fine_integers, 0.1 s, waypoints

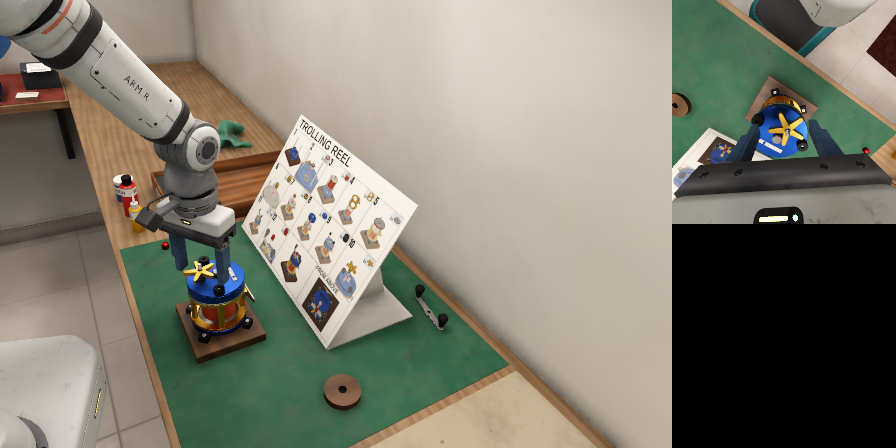R 327 262 945, 0 0 -100, -81 59 0, 70. Base. Camera 365 -365 1450, 23 80 -55, 97 -23 7
32659,26239,94541,-14287,27976,-47,6988,0,0,0

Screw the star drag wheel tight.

32512,26481,94541,-20661,23654,-47,6988,-76,1,0
